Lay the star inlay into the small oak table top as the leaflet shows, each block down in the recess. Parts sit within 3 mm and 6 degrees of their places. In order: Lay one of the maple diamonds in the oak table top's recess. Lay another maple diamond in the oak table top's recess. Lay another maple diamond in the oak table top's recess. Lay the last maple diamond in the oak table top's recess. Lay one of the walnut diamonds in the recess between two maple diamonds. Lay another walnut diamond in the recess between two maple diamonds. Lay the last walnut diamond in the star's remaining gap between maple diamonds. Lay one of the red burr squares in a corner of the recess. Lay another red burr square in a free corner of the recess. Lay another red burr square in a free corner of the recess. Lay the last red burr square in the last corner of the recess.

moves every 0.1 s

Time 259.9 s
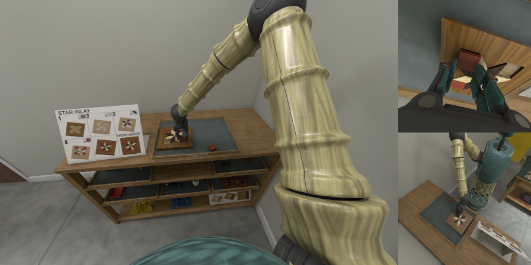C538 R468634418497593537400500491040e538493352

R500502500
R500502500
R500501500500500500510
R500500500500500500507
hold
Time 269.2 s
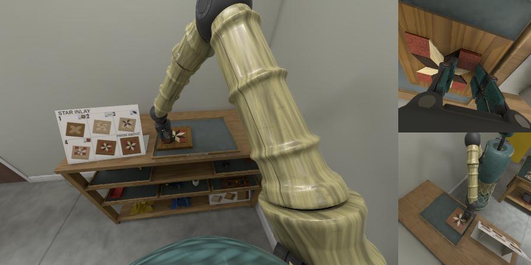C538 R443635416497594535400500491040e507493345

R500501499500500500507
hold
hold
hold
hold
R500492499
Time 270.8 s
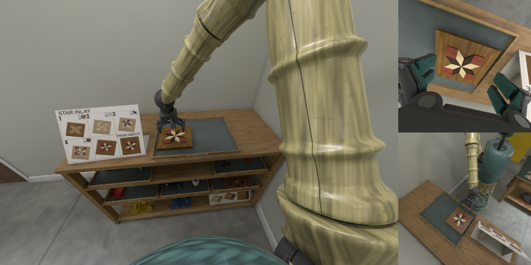C538 R457611404496594535401500490112e526474331

R502498498e504498498
Re502500500
hold
hold
R500500499
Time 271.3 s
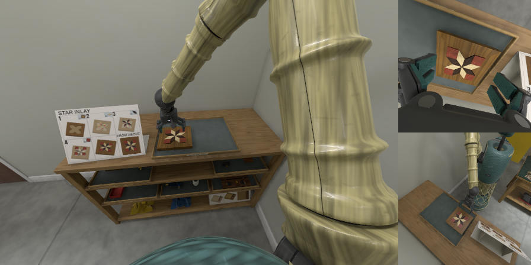C538 R457611403497594534401500490112e527474330

hold
hold
hold
hold
hold
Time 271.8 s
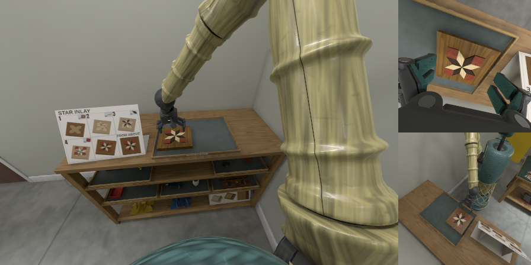C538 R457611403497594534401500490112e527474330

hold
hold
hold
hold
hold
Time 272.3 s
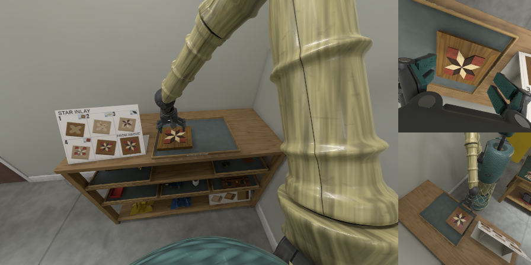C538 R457611403497594534401500490112e527474330

done
